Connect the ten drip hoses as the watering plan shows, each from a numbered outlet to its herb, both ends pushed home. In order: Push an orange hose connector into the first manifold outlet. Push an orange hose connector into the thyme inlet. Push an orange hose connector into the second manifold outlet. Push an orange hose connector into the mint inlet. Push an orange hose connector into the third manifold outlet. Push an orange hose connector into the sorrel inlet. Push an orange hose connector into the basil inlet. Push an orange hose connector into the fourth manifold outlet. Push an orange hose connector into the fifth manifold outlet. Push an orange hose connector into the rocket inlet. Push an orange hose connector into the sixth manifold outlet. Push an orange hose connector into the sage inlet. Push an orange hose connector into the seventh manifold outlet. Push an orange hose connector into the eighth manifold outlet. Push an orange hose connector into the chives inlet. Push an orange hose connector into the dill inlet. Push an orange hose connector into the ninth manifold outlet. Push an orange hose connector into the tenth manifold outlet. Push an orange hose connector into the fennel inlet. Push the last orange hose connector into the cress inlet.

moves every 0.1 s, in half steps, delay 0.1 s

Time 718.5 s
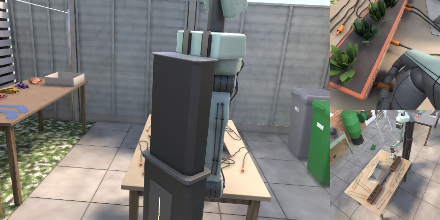C517 R539692581465588468510538592002t522540629i525569631m508554576r487552568e553647486

hold
hold
R497498500501504498500t502507497i501494497m500500501r500499501
R493498499500508497500t503512495i502490495m500500502
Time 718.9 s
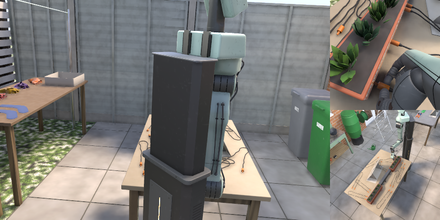C517 R538692581464588468510538592002t522540629i525569631m508554576r487552568e553647486

R490498500500508497500t503518491i503484491
R488500498500508497500t504521489i504480488m500500499
R486500499500508497500t505522487i504478486r500501499
R486500499499508494500
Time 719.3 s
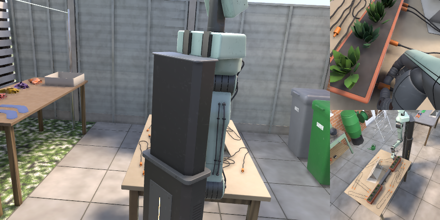C517 R537692581464588470517537591000t522542628i524568630m508554577r487551569e553647485

R486500499499508494500i505479487
R482500500500508497500
R479502501
R477502500t505521488i505479486m500500499r500500499
